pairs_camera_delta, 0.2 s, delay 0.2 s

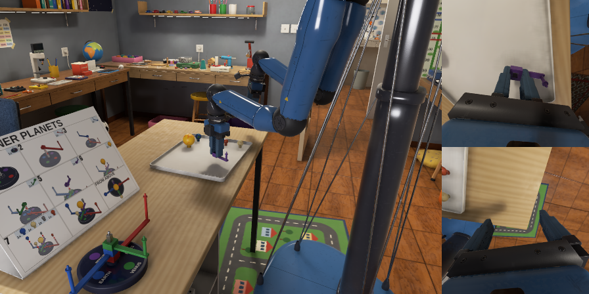R 142 -194 1524, -14 87 47, -10 -49 87, 94. L -17 19 1234, -2 92 38, 66 30 -69, 23. Base. Camera 535, 2 -93 -38

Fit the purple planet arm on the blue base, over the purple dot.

R: position x=+0 y=+0 z=+0 | L: position x=-24 y=-21 z=-39 rotation rx=-0.4 ry=+8.5 rz=+3.2 grip=-9 | base forward=+0 left=+0 turn_left=+0.0
